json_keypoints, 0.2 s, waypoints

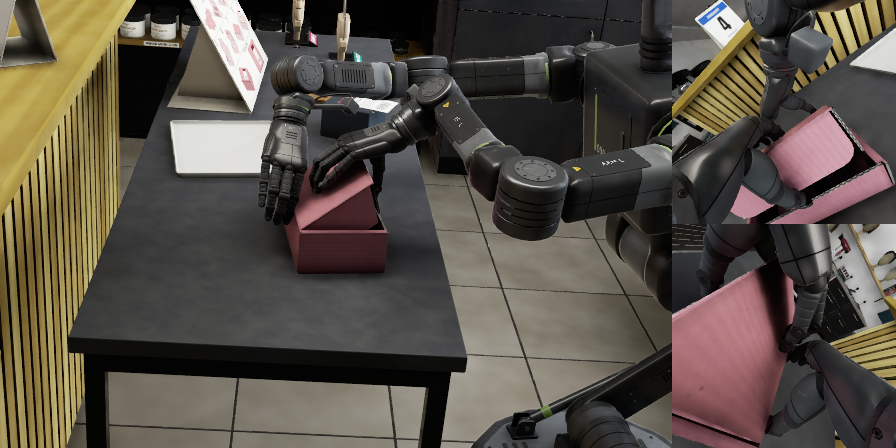R 678 -29 865, 19 0 -98, 6 100 1, 94, tips 16 -8 123, 21 97 127, 4 106 126, -12 107 122, -28 103 103. L 576 -5 903, 24 -1 -97, -97 2 -24, 89, tips 14 5 124, 21 -99 125, 4 -99 125, -13 -99 121, -28 -98 106. Base. Camera 921 1582 1614, -19 -88 -43, -98 17 7
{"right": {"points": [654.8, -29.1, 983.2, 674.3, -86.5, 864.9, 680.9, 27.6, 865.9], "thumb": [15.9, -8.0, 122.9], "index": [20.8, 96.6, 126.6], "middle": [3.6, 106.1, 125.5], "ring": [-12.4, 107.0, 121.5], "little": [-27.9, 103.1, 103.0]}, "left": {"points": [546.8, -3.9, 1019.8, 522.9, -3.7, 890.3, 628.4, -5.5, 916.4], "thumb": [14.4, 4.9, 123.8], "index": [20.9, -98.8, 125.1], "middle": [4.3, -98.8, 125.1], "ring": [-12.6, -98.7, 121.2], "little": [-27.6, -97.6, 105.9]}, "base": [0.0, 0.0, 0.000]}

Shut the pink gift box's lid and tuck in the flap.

{"right": {"points": [654.9, -29.1, 982.0, 674.9, -86.8, 863.8, 680.7, 27.9, 864.6], "thumb": [17.5, -7.9, 123.0], "index": [21.9, 96.3, 126.6], "middle": [3.7, 106.3, 125.5], "ring": [-12.3, 106.5, 121.5], "little": [-28.3, 104.4, 102.1]}, "left": {"points": [564.5, -4.8, 1012.0, 527.1, -3.7, 888.7, 620.7, -5.0, 896.1], "thumb": [15.5, -1.1, 125.8], "index": [20.5, -95.2, 125.6], "middle": [4.6, -96.2, 126.0], "ring": [-12.6, -98.1, 121.2], "little": [-27.9, -99.2, 105.6]}, "base": [-0.3, 0.8, -0.001]}
